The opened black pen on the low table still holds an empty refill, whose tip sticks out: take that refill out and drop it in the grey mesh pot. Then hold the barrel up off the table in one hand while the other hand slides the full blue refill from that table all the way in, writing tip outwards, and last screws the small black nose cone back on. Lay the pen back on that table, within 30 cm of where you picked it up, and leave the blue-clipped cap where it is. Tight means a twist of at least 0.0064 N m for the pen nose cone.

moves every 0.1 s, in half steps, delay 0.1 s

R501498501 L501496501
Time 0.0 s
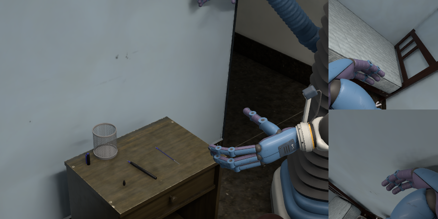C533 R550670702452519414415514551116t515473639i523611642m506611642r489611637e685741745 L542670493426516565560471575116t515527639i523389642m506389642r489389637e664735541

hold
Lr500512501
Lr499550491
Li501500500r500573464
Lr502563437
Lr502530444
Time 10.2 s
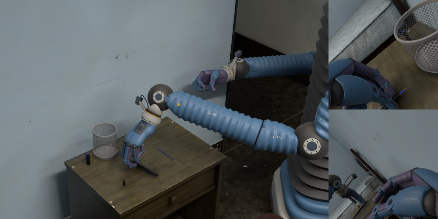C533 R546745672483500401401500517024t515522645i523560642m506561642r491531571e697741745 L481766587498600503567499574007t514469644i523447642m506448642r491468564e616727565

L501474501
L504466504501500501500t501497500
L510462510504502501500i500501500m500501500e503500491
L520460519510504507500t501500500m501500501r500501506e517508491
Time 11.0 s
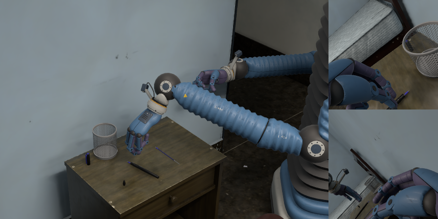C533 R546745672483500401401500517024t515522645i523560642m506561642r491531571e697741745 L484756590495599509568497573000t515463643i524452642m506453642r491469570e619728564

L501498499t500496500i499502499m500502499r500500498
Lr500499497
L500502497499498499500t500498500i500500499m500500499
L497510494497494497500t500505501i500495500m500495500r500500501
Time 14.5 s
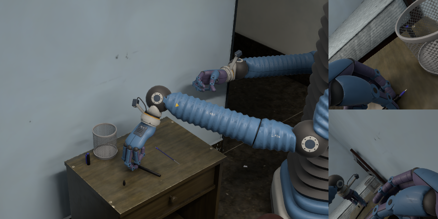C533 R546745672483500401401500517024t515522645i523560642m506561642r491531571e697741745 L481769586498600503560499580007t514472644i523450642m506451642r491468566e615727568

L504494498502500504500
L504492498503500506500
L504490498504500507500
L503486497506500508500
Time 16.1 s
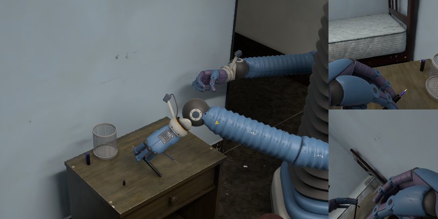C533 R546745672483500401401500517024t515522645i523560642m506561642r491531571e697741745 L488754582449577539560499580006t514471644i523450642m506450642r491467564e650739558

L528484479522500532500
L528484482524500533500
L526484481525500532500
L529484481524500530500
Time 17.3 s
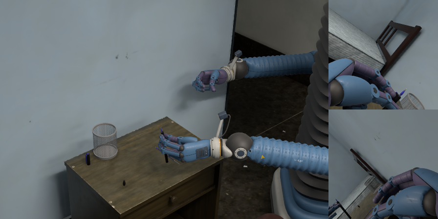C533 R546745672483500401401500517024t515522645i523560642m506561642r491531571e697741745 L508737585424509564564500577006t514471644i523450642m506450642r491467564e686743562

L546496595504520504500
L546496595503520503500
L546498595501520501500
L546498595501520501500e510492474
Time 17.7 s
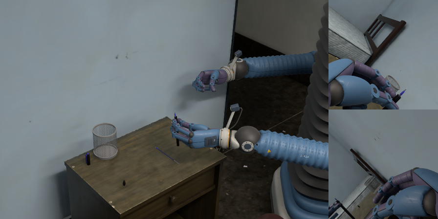C533 R546745672483500401401500517024t515522645i523560642m506561642r491531571e697741745 L518737605433505574574499567006t514471644i523450642m506450642r491467564e691742560

L546496595501520501500
L546496595503520503500
L546498598503522503500
L544498596501522501500
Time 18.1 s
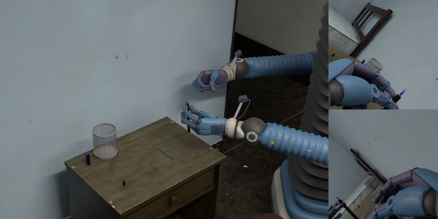C533 R546745672483500401401500517024t515522645i523560642m506561642r491531571e697741745 L528737625444503582582499557006t514471644i523450642m506450642r491467564e693741557

L546496595501520501500
L546496595503520503500
L544498593503520503500
L541498588501520501500
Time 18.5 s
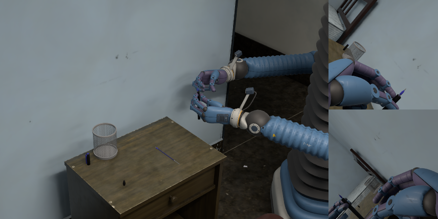C533 R546745672483500401401500517024t515522645i523560642m506561642r491531571e697741745 L536736643454501589589500546006t514471644i523450642m506450642r491467564e692741556

L534496572501516501500
L524496553501512501500
L515496528
hold
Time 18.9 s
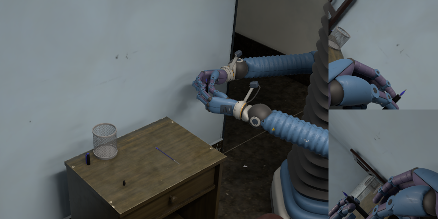C533 R546745672483500401401500517024t515522645i523560642m506561642r491531571e697741745 L544736660465500594594500535006t514471644i523450642m506450642r491467564e689741556

hold
hold
hold
R501498484500500497500t500502500i501497500m500497500 L500498500
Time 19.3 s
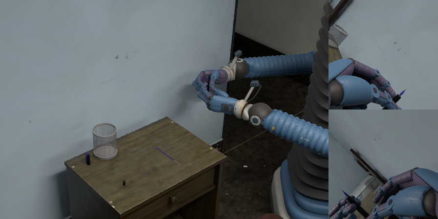C533 R546745672483500401401500517024t515522645i523560642m506561642r491531571e697741745 L545736660465500594594500535006t514471644i523450642m506450642r491467564e689741555

R500498470501500493500i500498500m500499500
R499498466500500492500t500512500i499494498m500494498r500500497
R500498470501500493500t500501500i500499500m500499500r500500499
R501500476503500494500t500504500i500497499m500498499
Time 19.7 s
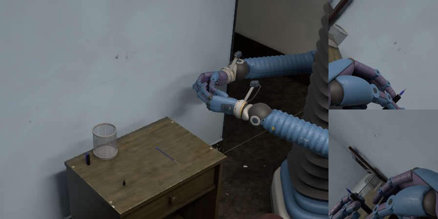C533 R546746667483501401402504517014t515528645i523556641m506557641r491531569e695740747 L544736660465500594594500535006t514471644i523450642m506450642r491467564e689741555

R501498482501500496500t500496499i501502501m500501501r500500502
R500496489
hold
hold
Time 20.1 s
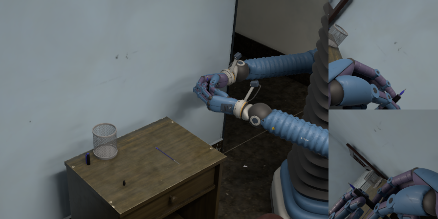C533 R546746664483502401402507517017t515526644i524557642m506558642r491531570e694740748 L545736660465500594594500535006t514471644i523450642m506450642r491467564e689741555

hold
Rt500504500i500496500m500497500
Rt500505500i500495500m500495500
Rt500505500i500495500
Rt500504499i500494499m500495500
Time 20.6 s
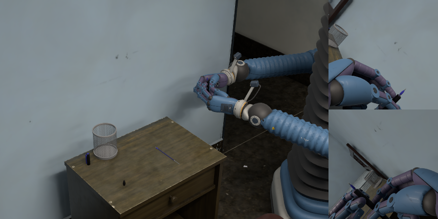C533 R545746664483502401402507517010t515529644i524554643m506554642r491531571e694740748 L545736660465500594594500535006t514471644i523450642m506450642r491467564e689741555

Rt499500500i500499500m501500500
Rt500504500i499497499m500499499r500500499
Rt500508500i498496498m500497498r500500496
hold
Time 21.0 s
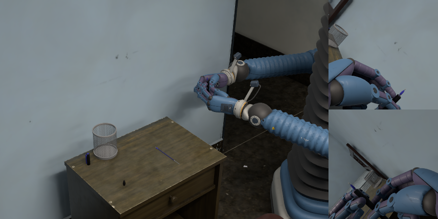C533 R545746664483502401402507517008t515530644i524553643m506553642r491532569e694740748 L545736660465500594594500535007t514472644i523450642m506451642r491467564e689741555

Rt501508500i499495498r500500496
Rm500496498r500501496
hold
Rr500501496
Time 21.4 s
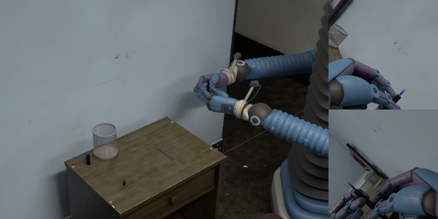C533 R545746664483502401402507517007t515531644i524553642m507553642r491532564e694740748 L545736660465500594594500535007t514472644i523450642m506451642r491467564e689741555

hold
Rr500501497 Lt501498500
Rr500501497 Lt500499500m500501500
Lt500501500i500499500m500499500
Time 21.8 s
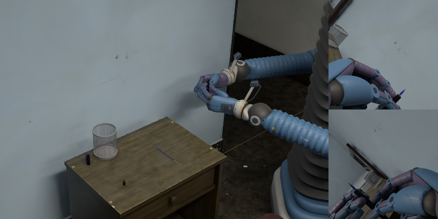C533 R545746664483502401402507517007t515531644i524553642m507553642r491533560e694740748 L545736660465500594594500535007t514472644i523450642m506450642r491467564e689741555

Rr500501498
Lt500501500i500498500m500499500
Rr499502499 Lt500501500m500498500
Lt500504500i500497500m500496500
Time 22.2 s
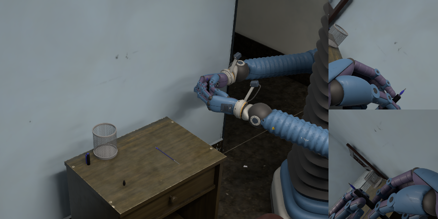C533 R545746664483502401402507517007t515531644i524553642m507553642r491535558e694740748 L545736660465500594594500535009t514473644i523448642m506449642r491467564e689741555

Lt500507500i500492500m500491500r500501502
Li500492500m500491500r500501504
Lt500504500r500501505
Lt501500500
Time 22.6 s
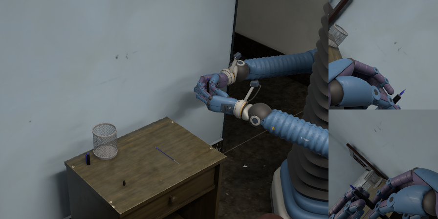C533 R545746664483502401402507517007t515531644i524553642m507553642r490536558e694740748 L545736660465500594594500535023t514479644i523440642m506440642r491468567e689741555

hold
Lr500500501
L501492501500500497500
L502486504500500494500
L503480506501500493500
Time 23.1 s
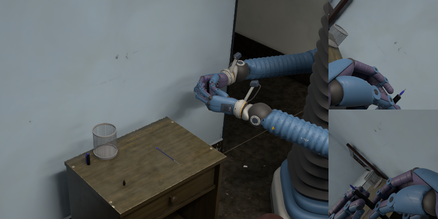C533 R545746664483502401402507517007t515531644i524553642m507553642r490536558e694740748 L545736660465500594594499535024t515478644i523439642m506439642r491468570e689741556

L502478507500500492500
L502480507500500492500e491500497
L500482506501500493500e490500496
L501490501e496500499
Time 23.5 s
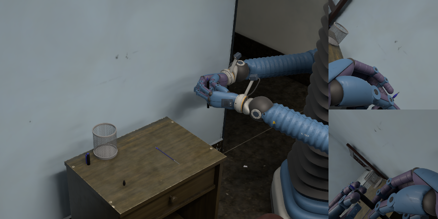C533 R545746664483502401402507517007t515531644i524553642m507553642r490536558e694740748 L545733662465502594594494535024t515478644i523439642m506439642r491468570e688741557

Le499502501
hold
hold
hold
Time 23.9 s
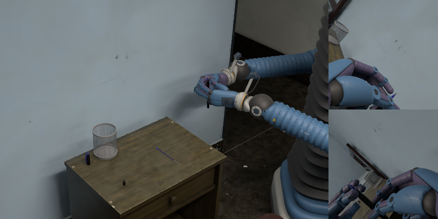C533 R545746664483502401402507517007t515531644i524553642m507553642r490536558e694740748 L545732662465502594593492535024t515478644i523439642m506439642r491468570e688741556

Lt504493501i500503499
hold
Lt504493501i500503499
Lt503496500i500503499
Li500503499
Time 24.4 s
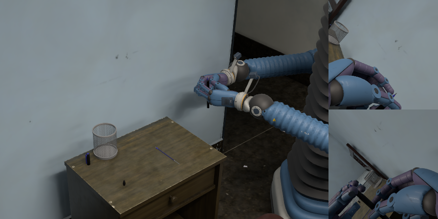C533 R545746664483502401402507517007t515531644i524553642m507553642r490536558e694740748 L545732662465502594593492535014t520470645i523444641m506439642r491468570e688741556

Lt501498499
Lt500497500i500502500
Lt500496500i500502500
Lt501496500i500502500
Li500503499
hold
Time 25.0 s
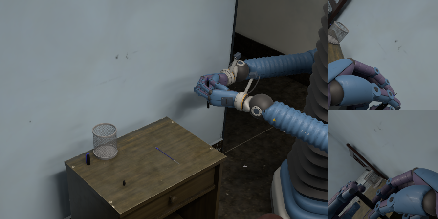C533 R545746664483502401402507517007t515531644i524553642m507553642r490536558e694740748 L545732662465502594593492535008t521466645i523447640m506439642r491468570e688741556

Rt502508499m499497499 Lt500499499i500503499
Li499503499
L500486500t499499499
L499470499t499496500i499503499
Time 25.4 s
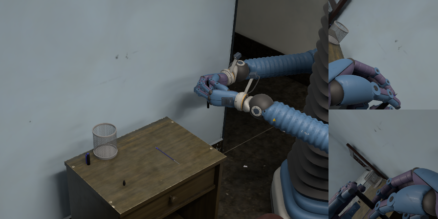C533 R545746664483502401402507517007t516531644i524553643m506553642r490536558e694740748 L545732662465502594593492535008t521466644i523448640m506439642r491468570e688741556

L499450499t499494500
L496432499t500493500
L496412499
L494398497
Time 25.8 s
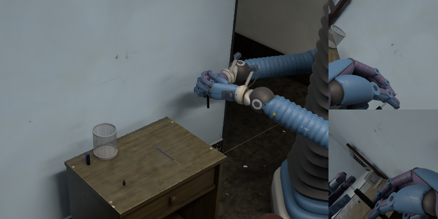C533 R545746664483502401402507517007t516531644i524553643m506553642r490536558e694740748 L544723662465502594593492535006t520465644i523448640m506439642r491468570e686741557

L490392496
L483390492
Rt500507500m500496498 L461414480497498500500
L434454463493496499500e423490477
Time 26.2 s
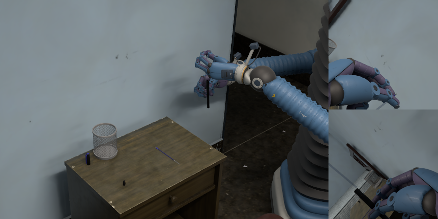C533 R545746664483502401402507517007t516532644i524553643m506553642r490536558e694740748 L542702661465502594593492535006t520464644i523448640m506439642r491468570e679742558

L415490451489494498500e421484464
L408508444489492498500e427482464
L408514444489492498500e432484470
L409516445489492498500e434482471
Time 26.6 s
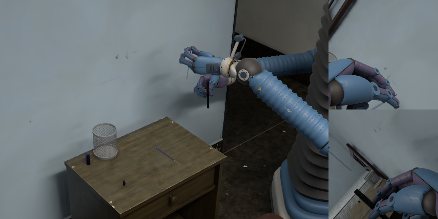C533 R545746663483502401402507517007t515531644i524553643m506553642r490536558e694740748 L523699650461510592592493540006t520464644i523448640m506439642r491468570e659738551

L410514446489492498500e435480475
L409514445489492498500e436478478
L409514445490492496500e436476481
L409514445490492496500e436476481
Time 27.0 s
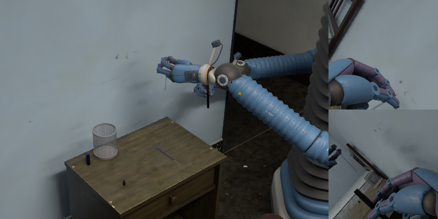C533 R545746664483502401402507517007t515531644i524553643m506553642r490536558e694740748 L503703639457518589589495545006t520464644i523448640m506439642r491468570e646734545

L409514445489492498500e436474484
L408516447489492498500e436474487
L408514447489490498500e436470489
L409514448489490498500e436470492
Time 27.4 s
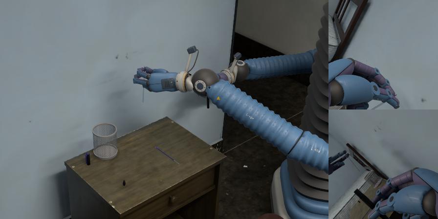C533 R545746663483502401402507517007t515531644i524553643m506553642r490536558e694740748 L483707627453525585587496549006t520464644i523448640m506439642r491468570e632728541

L410512446489492498500e436468495
L410514446487492496500e436468498
L413522449489492498500e439468501
L418536453489492498500
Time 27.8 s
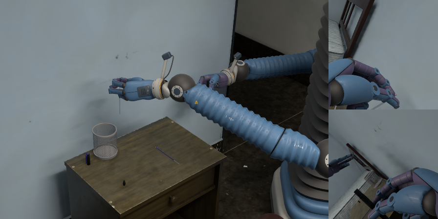C533 R545746663483502401402507517007t515531644i524553643m506553642r490536558e694740748 L464711616449533580584499554006t520464644i523448640m506439642r491468570e620721540

L438556464491494497500
L465576481
L489584495
L500570500
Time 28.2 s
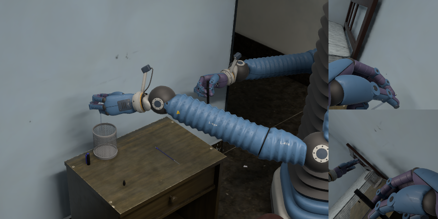C533 R545746663483502401402507517007t515531644i524553643m506553642r490536558e694740748 L453725609447537577582500557006t520464644i523448640m506439642r491468570e615719542

L503542500
L503518500
hold
L501496501499498499500
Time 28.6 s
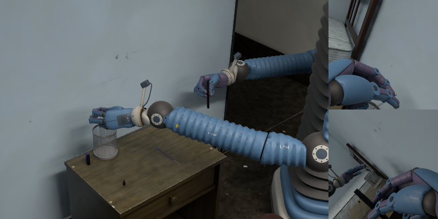C533 R545746663483502401402507517007t515531644i524553643m506553642r490536558e694740748 L452734609447537576582500557006t520464644i523448640m506439642r491468570e616721544

hold
hold
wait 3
L503496503
hold
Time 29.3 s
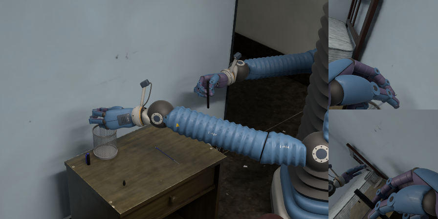C533 R545746663483502401402507517007t515531644i524553643m506553642r490536558e694740748 L452734609447538576582500558006t520464644i523448640m506439642r491468570e617721545

L501496501
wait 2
Lt501497500i500502499
Lt500499500i500501500
Lt500501500i500499500
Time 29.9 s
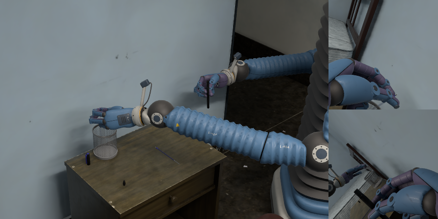C533 R545746663483502401402507517007t515531644i524553643m506553642r490536558e694740748 L453734609447538576582500558006t520464645i524447640m506439642r491468570e617721545

Lm500499500
Lt500501500i500499500m500498500
Lt500501500i500499500m500498500
Lt500504501i500497500m500496500
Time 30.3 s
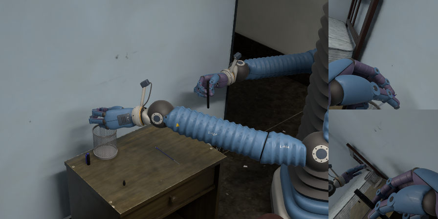C533 R545746663483502401402507517007t515531644i524553643m506553642r490536558e694740748 L453734609447538576582500558008t520465645i524446640m506438642r491468570e617721545

Lm500498500
Lt498507500i500497501m500499500
Lt497508499i500498501m500502500
Lt496507499i500498501
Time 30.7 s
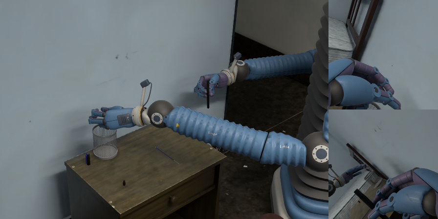C533 R545746663483502401402507517007t515531644i524553643m506553642r490536558e694740748 L453734609447538576582500558017t519471645i524443641m506435642r491468570e617721545

Li500498501m500503500
Lt498502500m500503500
hold
hold
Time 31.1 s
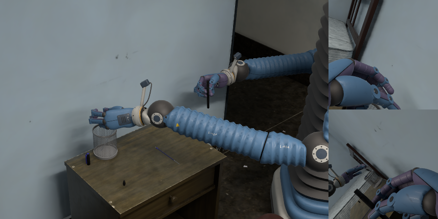C533 R545746663483502401402507517007t515531644i524553643m506553642r490536558e694740748 L453734609447538576582500558022t516476644i524441642m506439642r491468570e617721545

hold
hold
Rt501511499i499493497m500494497 L504478501t500497500i500503500m500503500e495494490
Rt501514499i498492497m500493497 L511462500494500497500i500501499m500501499
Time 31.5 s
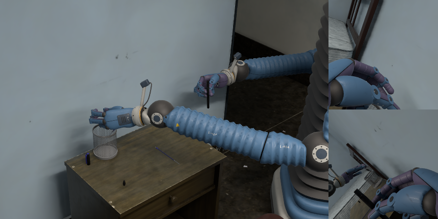C533 R545746663483502401402507517007t515531644i524553643m506553642r490536558e694740748 L453734609447538576582500558022t515477644i524441642m506439642r491468570e617721544

R501498501500500503500t501515499i498491497 L527466498485500489500t500491500i499503499m500503499r500500498
R501498501499500504500m499492497 L545484496478498482500t500499500i500501500m501502500r500501500
R503498500499500504500 L556502495474498481500t500496500i500502500m500502500
R501498499499500504500 L558510497472498480500t500503500i501500501m500501501
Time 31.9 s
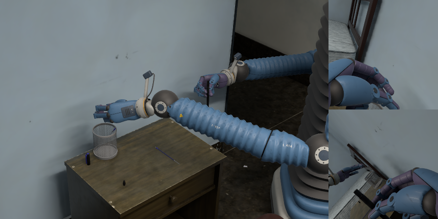C533 R545746664483501401402505517006t515532644i524553643m506553642r490536558e695741746 L459730608450550570581499559013t515471644i523443642m506443642r491469569e619721540

R500498500499500504500 L558516497471496478500r500500501
R501498501499500504500 L558518497471496476500e505492480
R501496501500500506500 L558520497471498476500e501490479
R501496501 L555518497470498477500e497488483
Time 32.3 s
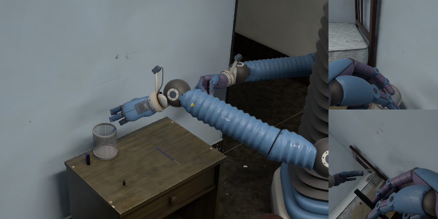C533 R545746663483500401401502517006t515532644i524553643m506553642r490536558e695741743 L470735607456568559579499561015t515473644i524443642m506443642r491469571e622721537

R501498501500500503500 L557522498470498477500e497492489
L557518498472498477500e494492492
R503498500499500501500 L557520498471498476500e491494495
L555520500471498476500e490494499
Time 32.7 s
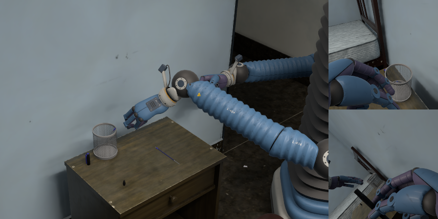C533 R545746663483500401401500517006t515532644i524553643m506553642r490536558e696742741 L482740605468585542578499563015t515473644i524443642m506443642r491469571e622719534

L555522500470498477500e487496502
L554522498471496478500e487496505
L557524498472496477500
L555526500471498476500
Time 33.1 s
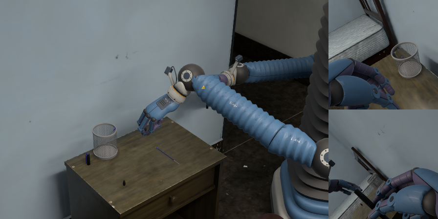C533 R546746663483499401401500517006t515532644i524553643m506553642r490536558e696742741 L496747603483597520576500565015t515473644i524443642m506443642r491469571e620718533

L552538500472498477500
L545548498475498480500
R500496500 L530550500484498488500
L513544501491500495500e500504508
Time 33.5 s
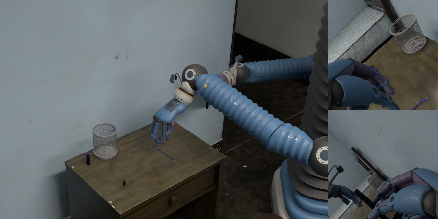C533 R546746663483499401401500517006t515532644i524553643m506553642r490536558e696742741 L507756602498600502575500566015t515473644i524443642m506443642r491469571e619719536

L504526501
L501506499
hold
hold
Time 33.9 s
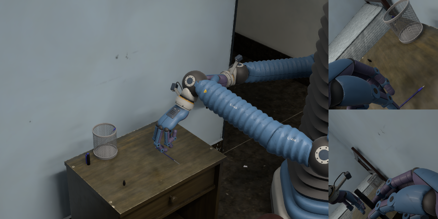C533 R545746663483499401401500517006t515532644i524553643m506553642r490536558e696742741 L508761602499600500575501566015t515473644i524443642m506443642r491469571e619719536

hold
L499506501503498497500i500501500m500501500
L497516503505498494500
L497522503505498494500
L499520501504500496500
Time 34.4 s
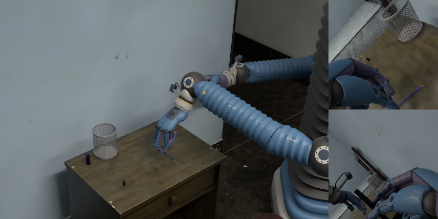C533 R545746663483499401401500517006t515532644i524553643m506553642r490536558e696742741 L507764602502600502574497567014t515473644i524444642m506444642r491469571e620720538

L500516500
L501512501501500499500
L501512501
L501508501
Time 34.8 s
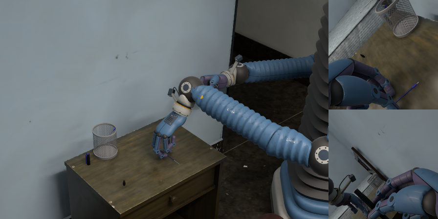C533 R545746663483499401401500517006t515532644i524553643m506553642r490536558e696742741 L507768602504600504574494567014t515473644i524444642m506444642r491469571e620721539

L501504501
Lt500499500
L501500501
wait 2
Lt500497500i500503501m500504500
Lt500496500i500504501m500505500
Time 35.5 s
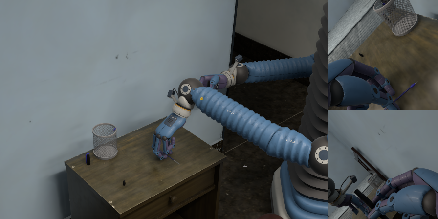C533 R545746663483499401401500517006t515532644i524553643m506553642r490536558e696742740 L507769602504600504574495567014t515473644i524445642m506444642r491469571e620721539

Lt500496499i500505500m500505499
Lt500496500i500506500m500505500
Lt500496499i500506500m500505500
Lt500495499i500505500
